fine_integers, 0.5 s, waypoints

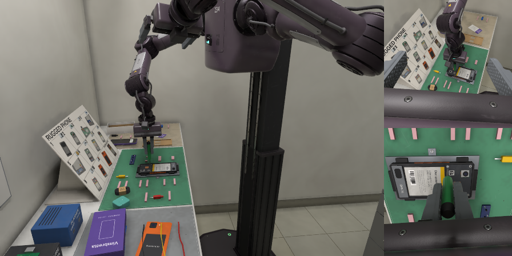R 376 -104 116, 0 0 -100, 99 -15 0, 14. L 353 174 557, 15 -88 -45, -99 -11 -13, 110. Base. Camera 504 862 562, -30 -89 -34, -95 32 0
37575,-10380,11567,-23791,-20514,18,1395,35275,17429,55669,16144,-15687,11235,11000,0,0,0

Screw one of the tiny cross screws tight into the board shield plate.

37713,-10345,11152,-19885,-24255,-27,14,35262,17416,55680,16157,-15709,11222,11000,0,-2,0
